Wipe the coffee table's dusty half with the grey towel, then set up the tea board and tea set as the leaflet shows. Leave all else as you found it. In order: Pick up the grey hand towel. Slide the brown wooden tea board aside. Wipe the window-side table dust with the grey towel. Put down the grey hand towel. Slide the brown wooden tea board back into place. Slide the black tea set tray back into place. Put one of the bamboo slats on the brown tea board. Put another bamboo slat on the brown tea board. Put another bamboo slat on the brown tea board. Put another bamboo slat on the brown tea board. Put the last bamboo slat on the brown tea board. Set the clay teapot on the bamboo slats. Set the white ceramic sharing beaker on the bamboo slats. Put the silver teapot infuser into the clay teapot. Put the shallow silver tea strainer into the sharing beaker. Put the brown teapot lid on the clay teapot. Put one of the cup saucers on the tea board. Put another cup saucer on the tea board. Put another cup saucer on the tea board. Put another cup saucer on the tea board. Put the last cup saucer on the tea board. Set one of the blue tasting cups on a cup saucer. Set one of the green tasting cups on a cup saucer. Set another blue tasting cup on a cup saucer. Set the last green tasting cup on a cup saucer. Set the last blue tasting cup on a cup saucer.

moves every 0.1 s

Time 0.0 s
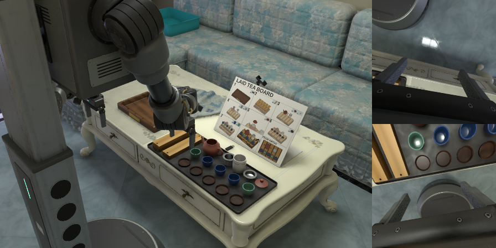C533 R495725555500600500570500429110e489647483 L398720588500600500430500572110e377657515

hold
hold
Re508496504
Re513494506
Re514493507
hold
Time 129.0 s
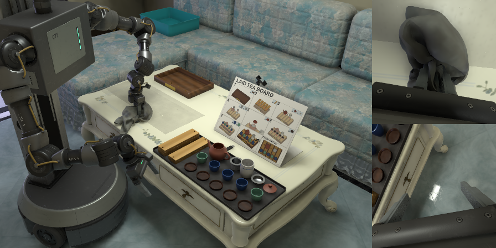C533 R468745512550587498480509402110e372707501 L434763672498600502555503416021e442659727

L545514450498514499500e532521458
L544514451498513499500e529519457
L543514452498513499500e526516458
L542514452498513499500e524513457
L543514452498513499500e522510457
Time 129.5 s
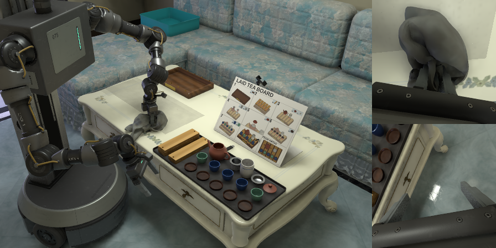C533 R468745512550587498480509402110e372707501 L455763649498600503537503407020e458666705

L543514451497512499500e520508455
L542514453497512499500
L538514458498511499500
L534514466498509499500
R502501501 L532514485498506500500
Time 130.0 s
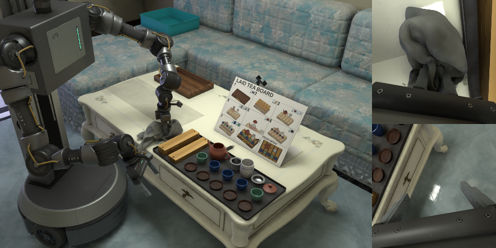C533 R468745512550587498480509402110e372707501 L473763629499600502522503402020e468666683

L529514505
L520514521498501499500
L508514530499499499500
L488514538499496499490
L471515545500494500500
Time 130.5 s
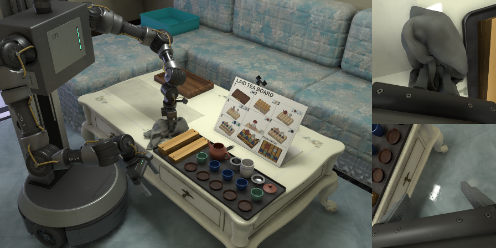C533 R468745512550587498480510402110e372707501 L478762639500600500526500403020e467664689

R501501501 L459515549500492501500
L455515551500491502500
L455514551500490502500
L455514551500489502500e469495547
L455515550500488501500e467494546
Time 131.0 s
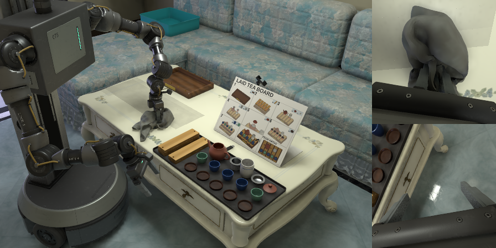C533 R468745513550587498480510402110e372706501 L458763662500600501541500409019e455661712

L454514551500487501500e465491545
L454514551500487502500e465489541
L454515551499486502500e463486539
L456514550499486501500e464484535
L455514551500486501500
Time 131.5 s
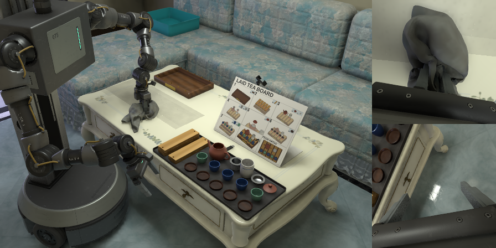C533 R468746512550587499480510402110e372706501 L437763684500600500559500419019e439653732

L456514550500486501500
L456514550500486501500
L456514551500486500500
L456514551500486500500
L456514551500485500500
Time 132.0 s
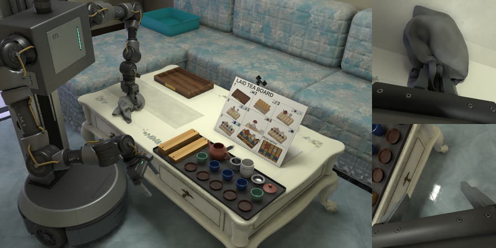C533 R468746512550587499480510402110e372707501 L417763707499600501574501433019e424642744

L458514550500485500500
L458514550500486500500
L457514550500487500500
L457514550500487500500
L458514549500487500500
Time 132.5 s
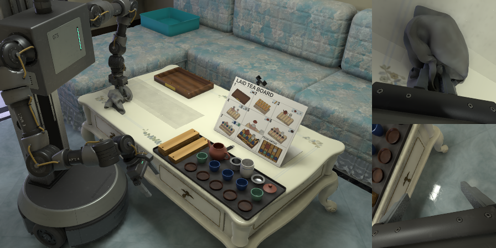C533 R468746512550587499480510402110e372707501 L396763730499600501587501450019e418636748

L459514548500487499500
L459514548499488499500
L459514547499488499500
L463514545500489499500e488531497
L474514538500491499500
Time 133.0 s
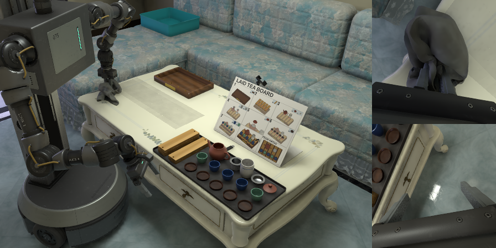C533 R468746512549587499480510402110e372707501 L376763752499600500594501466019e413641748

L490515531500494499500
R500499501 L508514527
L521514521500498499500
L522515514
hold
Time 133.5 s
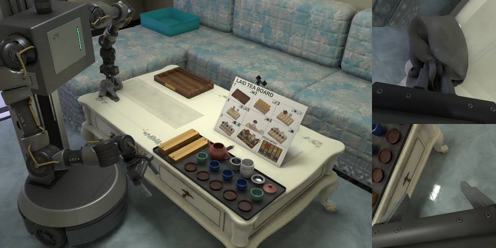C533 R468746512550587499480510402110e373707501 L378762763497600501595503468019e412642748

hold
hold
hold
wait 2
L519515488499501498500
L531515477499504498500
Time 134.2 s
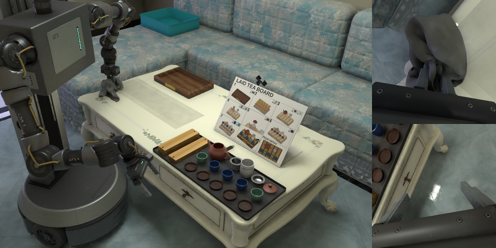C533 R468746512550587499480510402110e372707501 L381763761497600502594503466019e413641748

L542515463498506497500
L545514454498507497500
L548515449497508498500
L548515448497510498500
L548514449497511498500
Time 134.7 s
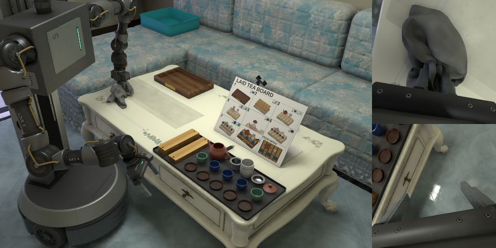C533 R468746512550587499480510402110e372707501 L401763741498600502588503453019e417633748

L547514449497511498500
L547514449497512498500
L547514448497513498500
L547514449497513498500
L547514450497513498500
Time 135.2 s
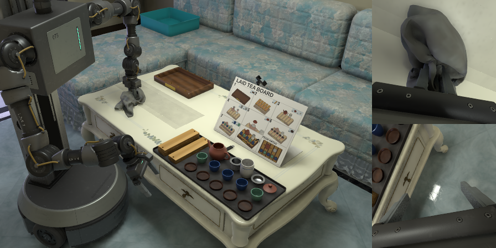C533 R468746512550587499480510402110e372707501 L421763719498600502577503437019e421635746

L547514450497513499500
L546514449498514499500e525531482
R501500501 L545514450498514499500e528531479
L546514449497514498500e530531475
L546514450497514498500e531530472
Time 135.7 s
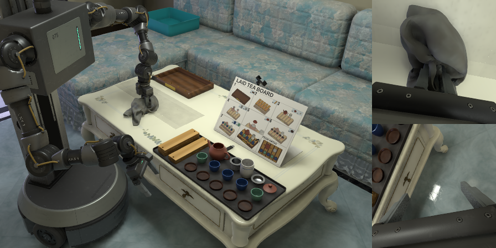C533 R468745512550587498480510402110e372707501 L442763696498600502562503422019e433647738

L545514450498514499500
L544514450498514499500
L544514450498513499500
L543514451497513499500
L543514451497513499500
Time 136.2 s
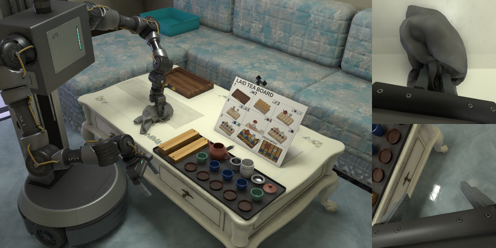C533 R468745512550587498480509402110e372706501 L463763673499600502545503411019e449657722

L543514451498513499500
L542514452498513500500e528515455
L542514451498512500500e526512453
L541514453498512499500e523510453
L538514457498511499500e518509456
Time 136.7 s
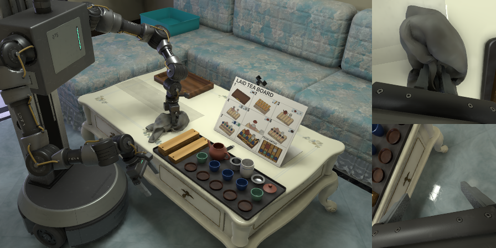C533 R468745512550587498480509402110e372707501 L483763650499600502528503404019e464662699

L534514466498509499500e514507462
R502501501 L532514485498506500500
L529514504498504500500
L520514519498501499500
L507514528499499499500
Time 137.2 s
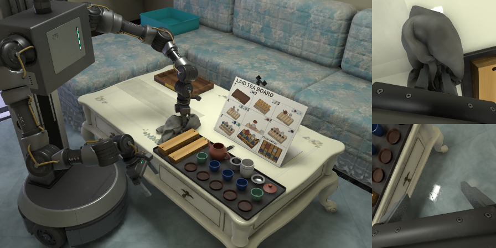C533 R468745512550587498480510402110e373707501 L496762647499600501524501403019e469661689

L488515537499497499500
L471515545500494500500
R501501502 L459515550500492501500
L455515550500491502500
L454515551500490502500
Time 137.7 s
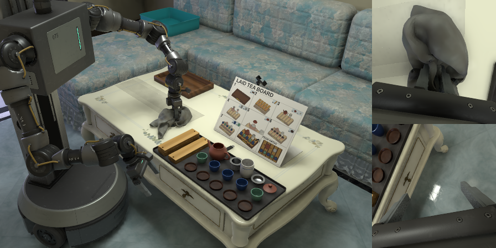C533 R468745513550587498480510402110e373707501 L482762667501600501536501407019e460659709

L454514550499490502500
L454514551499489502500
L455515550499488501500
R501500500 L455514550500487501500
L455514550500487501500
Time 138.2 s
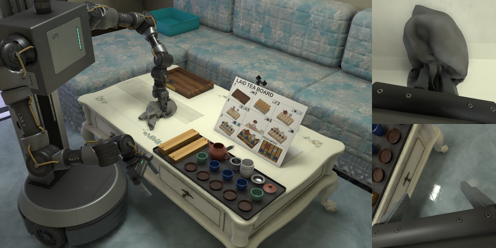C533 R468746513550587499480510402110e373707501 L462763690501600501552500415019e443652729

L454515550500487502500
L454514550499487502500
L455514549499487501500
L455514550500486501500
L455514550500486501500
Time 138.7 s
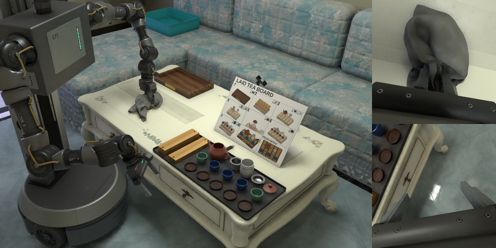C533 R468746512550587499480510402110e373707501 L442763713500600501569501427019e429641742

L455514550499486501500
L455514549499486500500
L456514549500486500500
L456514549500487500500
L457514549500487500500
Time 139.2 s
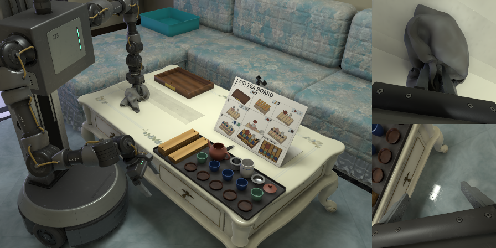C533 R468746512550587499480510402110e373707501 L421763735500600501582501443018e420632747

L456514549499487500500
L457514548499487500500
L457514548500488500500
L458514546500488500500
L459514545499488500500
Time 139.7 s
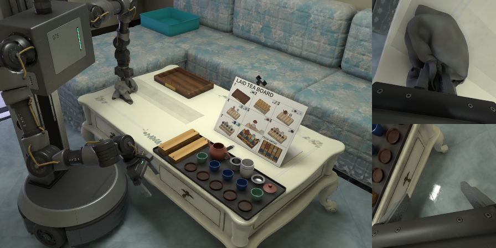C533 R468746512550587499480510402110e373707501 L400762758499600501591501459018e417633748

L461514543499489500500e493534497
L472514538500491500500e492532497
L489515530500494499500
R500500501 L507514526503496499500
L520514521504498499500
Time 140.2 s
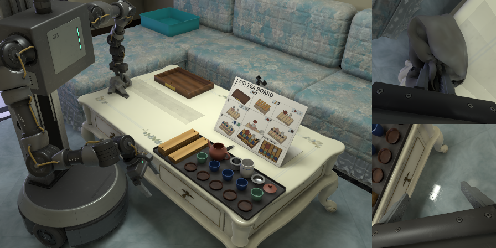C533 R468746512550587499480510402110e372706501 L392762775498600503594503467019e414640748

L521514513504499498500
hold
hold
L506514499
hold
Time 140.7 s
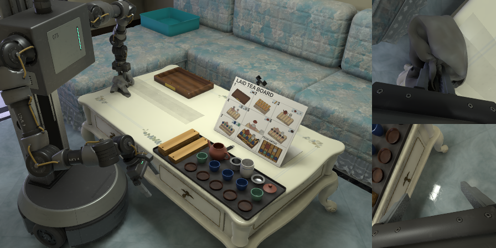C533 R468746512550587499480510402110e372706501 L395762778498600506594504467019e415639748

hold
hold
L517514487496501498500
L530515475494503499500
L541515462494506499500
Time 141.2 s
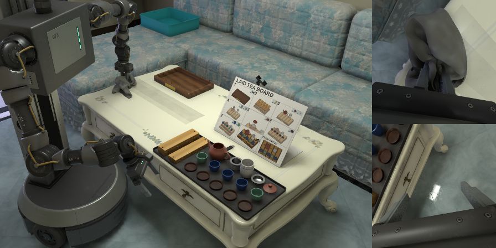C533 R468746512550587499480510402110e372706501 L401763773498600503593503463019e416637748

L544515453496507498500
L546515449497508498500
L546514448497509498500
L547514448496511499500
L547514448497512499500
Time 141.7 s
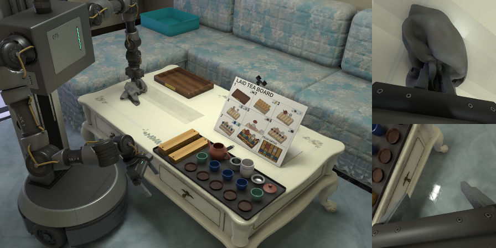C533 R468746512550587499480510402110e372706501 L421763752498600503586503449019e419631748

L546514448497512499500
L546514448497512498500
L545514449497512498500
L545514449497513499500
L545514449497513499500
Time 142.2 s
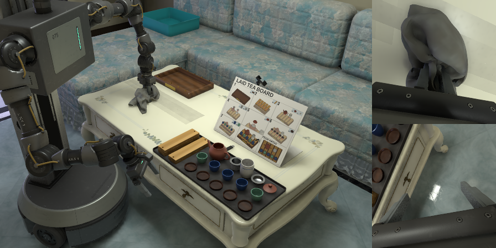C533 R468746512550587499480510402110e372706501 L442763729498600503574504433019e424635745

L545514449497513499500
L544514449497513498500e527526481
R501500501 L544514449497514499500
L544514450497514499500
L543514450497513499500
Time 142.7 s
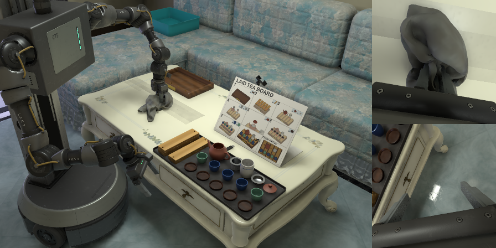C533 R468745512550587498480510402110e372707501 L462763706498600502560503420019e436645737

L543514450497513499500
L543514451498513499500
L542514451498513499500
L543514450498513499500
L542514451497513500500
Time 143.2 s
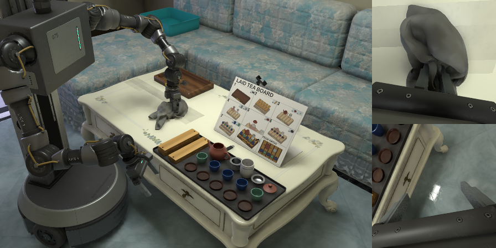C533 R468745512550587498480509402110e372707501 L483763683499600503543503410019e452655721

L541514452497512500500e529515455
L541514452498512499500e529513451
L541514452498512499500e525512450
L538514456498511497500e520511454
L535513464498510494500
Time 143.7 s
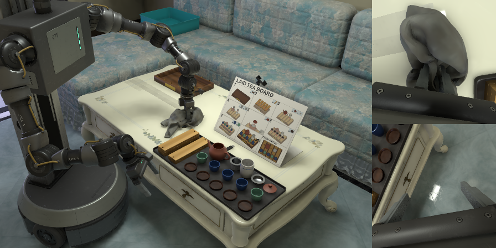C533 R468745512550587498480509402110e372707501 L502763662501600502528502404019e466658698

L533513482499507491500
R502501502 L531513502498504490500
L521513518499501493500
L508514529499499497500
L488514537499497503500
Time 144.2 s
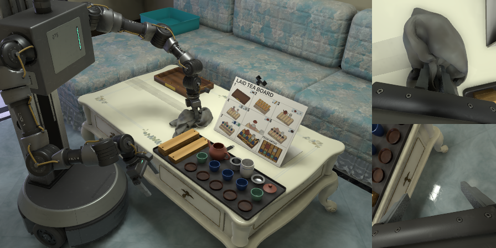C533 R468745513550587498480510402110e372707501 L513762665511599501527498404018e468658695

L470515545499494507500
L459515548499492509500
L454515550499491510500
L454515550498491507500
L453515550499490504500
